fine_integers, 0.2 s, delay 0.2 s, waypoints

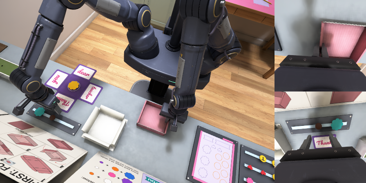R 532 -402 63, -1 0 -100, -2 -100 0, 62. L 359 107 19, 0 0 -100, 1 -100 0, 6. Base. Camera 694 9 745, -50 -12 -86, -36 93 9
53201,-40238,6320,-31394,340,214,6188,35949,10728,1915,-31383,-212,1,571,0,0,0

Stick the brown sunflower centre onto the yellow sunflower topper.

56027,-39916,5328,-31406,332,149,6098,35983,10687,1764,-31423,-190,-2,0,8,-2,-3
